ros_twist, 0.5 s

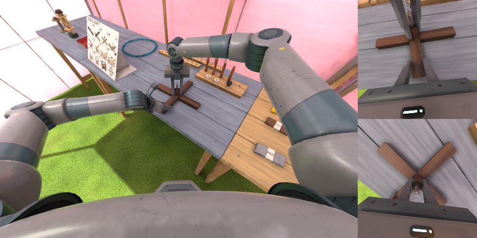R 692 -15 46, 0 0 -100, -2 -100 0, 33. L 600 56 22, 51 -40 -76, -62 -79 0, 40. Base. Camera 127 -2 584, 56 -2 -83, -4 -100 0

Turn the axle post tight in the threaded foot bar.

right_twist: {linear: {x: -0.002, y: 0.001, z: 0.000}, angular: {x: 0.00, y: 0.00, z: -1.94}}
right_gripper: {position: 0.023}
left_twist: {linear: {x: 0.000, y: 0.000, z: 0.000}, angular: {x: 0.00, y: 0.00, z: 0.00}}
left_gripper: {position: 0.030}
cmd_vel: {linear: {x: 0.000, y: 0.000}, angular: {z: 0.000}}
